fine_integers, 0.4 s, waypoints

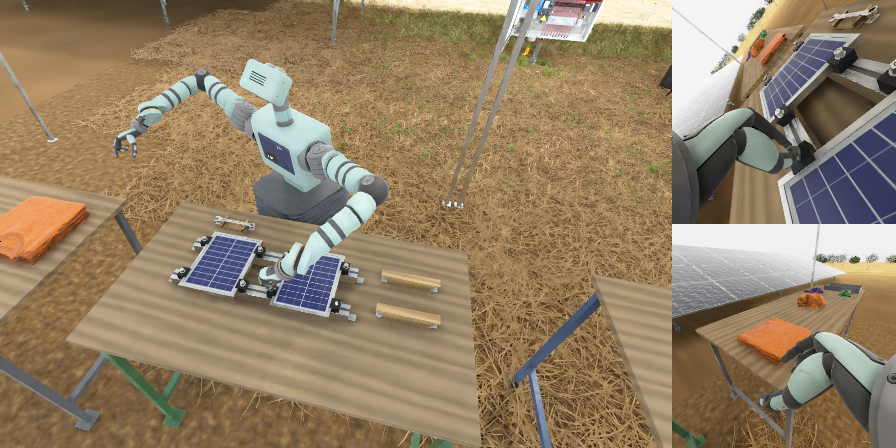R 517 -471 191, 49 50 -71, 71 -70 -1, 35, tips 13 7 105, 13 71 105, 5 36 62. L 485 389 81, 3 -4 -100, -57 82 -5, 2, tips 15 -30 104, 13 -50 105, 6 -38 52. Base. Camera 821 941 966, -54 -47 -70, -67 74 3
51658,-47133,19085,-24546,-10282,-10001,3458,1306,660,10464,1320,7118,10549,538,3637,6194,48524,38859,8099,-9328,29784,-700,172,1453,-2974,10417,1306,-5023,10538,564,-3788,5233,0,0,0

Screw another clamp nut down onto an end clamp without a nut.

51714,-47099,19071,-24549,-10290,-10007,3482,1303,660,10464,1324,7160,10548,538,3671,6196,48641,38864,7976,1916,31351,-780,0,1505,-4020,10084,1484,-3886,10140,560,-3740,5268,3,-9,-2
